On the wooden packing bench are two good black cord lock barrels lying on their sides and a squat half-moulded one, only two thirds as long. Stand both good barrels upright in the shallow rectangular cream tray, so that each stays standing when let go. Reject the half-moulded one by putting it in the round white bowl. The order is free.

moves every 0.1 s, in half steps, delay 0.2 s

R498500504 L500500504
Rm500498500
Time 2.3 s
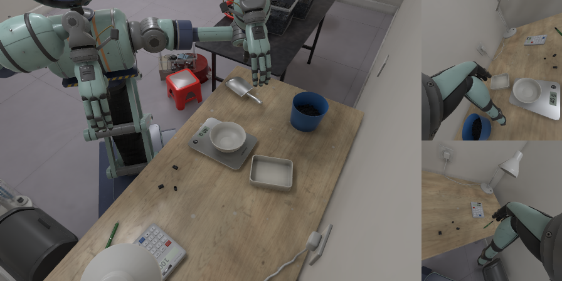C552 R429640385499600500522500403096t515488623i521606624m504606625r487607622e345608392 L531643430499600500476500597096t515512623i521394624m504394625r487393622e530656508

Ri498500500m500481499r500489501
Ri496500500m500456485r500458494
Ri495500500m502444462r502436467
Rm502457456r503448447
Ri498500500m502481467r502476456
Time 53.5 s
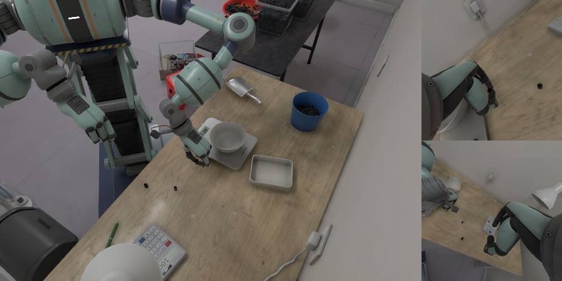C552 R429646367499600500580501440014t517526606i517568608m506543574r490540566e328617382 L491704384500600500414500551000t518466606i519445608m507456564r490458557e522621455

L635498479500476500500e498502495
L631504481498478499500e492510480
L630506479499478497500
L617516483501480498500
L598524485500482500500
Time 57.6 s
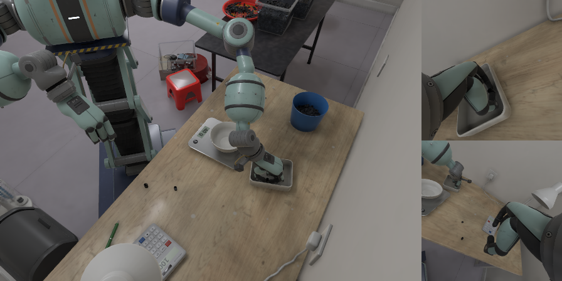C552 R428646367499600500580501440014t517526606i517568608m506543574r490540566e328617382 L546715372500600500402500519005t518469607i519443609m507456564r490458557e520626454

Lt500498499m499500506r500501505
hold
L498492504m500500503r500500502
L498482504499500497500r500500501
L497462505m500500501r500500501
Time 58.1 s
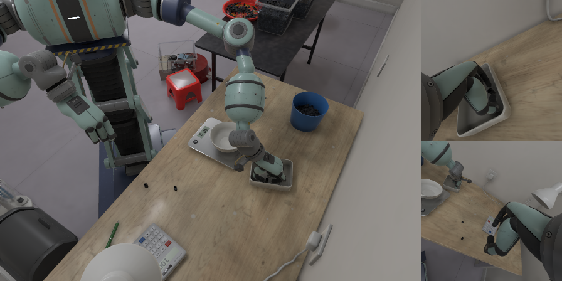C552 R428646367499600500580501440014t517526606i517568608m506543574r490540566e328617382 L546715372500600500402500519012t518472606i518435608m506457573r490460565e520626454

L494438504501502498500
L483416503500508500500
L459404502500516500500
L433406501500526500500
Re504506500 L413422500500534500500e502470501
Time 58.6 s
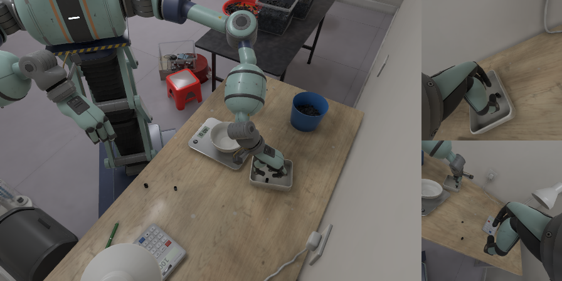C552 R428646367499600500580501440014t517526606i517568608m506543574r490540566e328617382 L545704372501600500402501521011t518472606i518435608m506457574r490460566e523620458

L401438499502538501500e500474496
L394452500502542501500e494482486
L392466499502544501500
L390476498500544500500
L390484498499544502500
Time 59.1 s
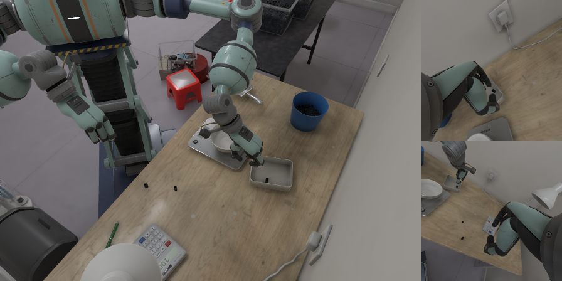C552 R428646367499600500580501440014t517526606i517568608m506543574r490540566e328617382 L522684372501600499413501550011t518472606i518435608m506457574r490460566e526612464

L387490499499544502500e486496464
L387496499500544500500e481498453
L388504497500542500500e477500447
L387512499502544501500e475508446
L392518499500544500500e473510445
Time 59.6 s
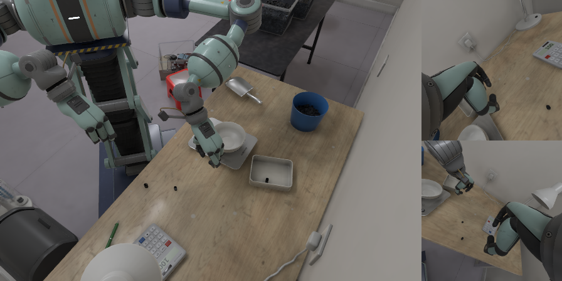C552 R428646367499600500580501440014t517526606i517568608m506543574r490540566e328617382 L493681371501600499440502580011t518472606i518434608m506457574r490460566e525611461

L392526499499542502500e469516440
L392534499499542502500e465516434
L396548499500540500500
L405562499500538500500
L416576499499532502500
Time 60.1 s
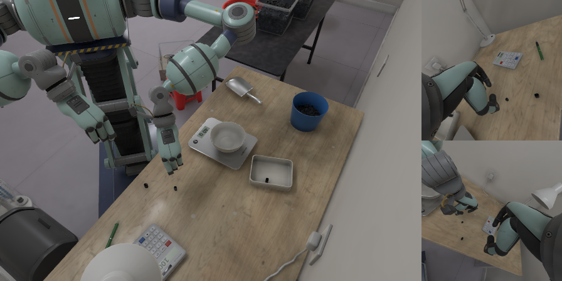C552 R428646367499600500580501440014t517526606i517568608m506543574r490540566e328617382 L464687370500600499476501597011t518472606i518434608m506457574r490460566e519612449

L442588501499524502500
L465582503500514500500e466548466
L485558504500506500500
L495530502
hold
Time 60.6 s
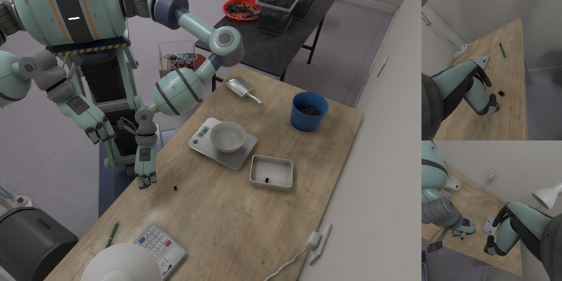C552 R428646367499600500580501440014t517526606i517568608m506543574r490540566e328617382 L445707370500600499501501600011t518472606i518434608m506457574r490460566e510624438

hold
hold
hold
L496504500t499502500i499498500
L493508497503498499500
L494516499
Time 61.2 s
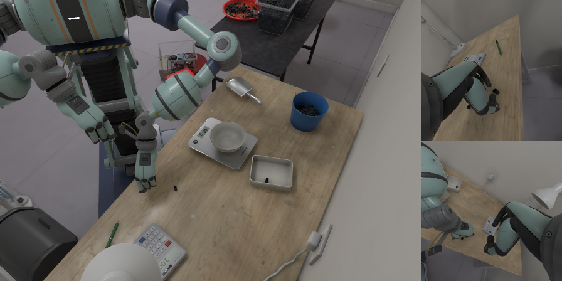C552 R428646367499600500580501440014t517526606i517568608m506543574r490540566e328617382 L444711370500600499502501600011t518472606i518434608m506457574r490460566e509627438

L497522501t500501500
L500520504
L501512503
L500506504
L498502504
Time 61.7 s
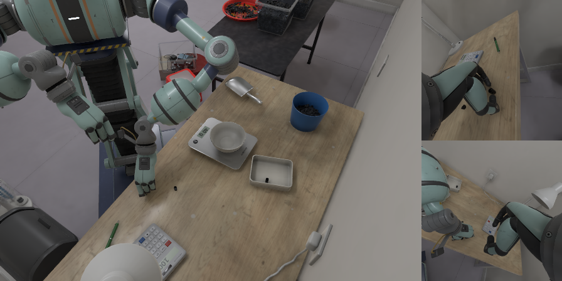C552 R428646367499600500580501440014t517526606i517568608m506543574r490540566e328617382 L443715369500600500501500600014t517474606i517432608m506457574r490460566e507629436

hold
hold
L498498504t500498500i500502500
L496498503499498502500t501495500i501505500
hold
L498498504i500505500
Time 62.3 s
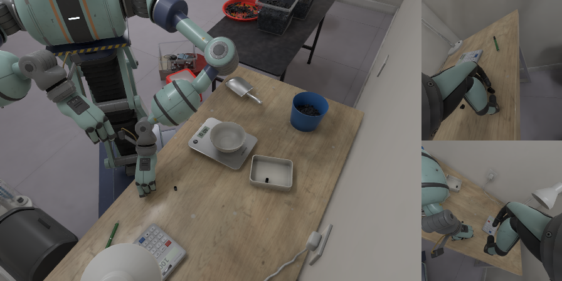C552 R428646367499600500580501440014t517526606i517568608m506543574r490540566e328617382 L443716369500600500501500600013t517473606i517433608m506457574r490460566e507630436

Lt500498500i500505500
Li501505500
Lt500498500i501505500
Lt500497500i501505500
Lt500497500i500505500
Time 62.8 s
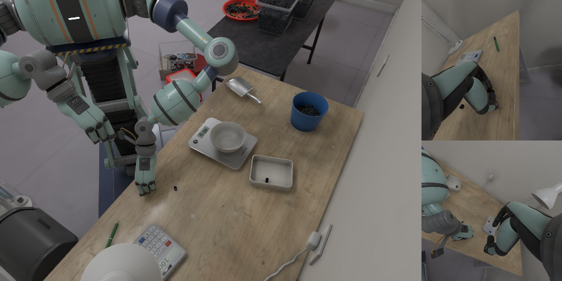C552 R428646367499600500580501440014t517526606i517568608m506543574r490540566e328617382 L443716369499600500500500600004t518468606i518441608m506457574r490460566e507630436

Lt500497500i500505500
Lt500500499i500502499
Lt500497498i501503497m500500497r500500497
L500496504
L506482505501498498500t501495498i501504498m500500497r500500497
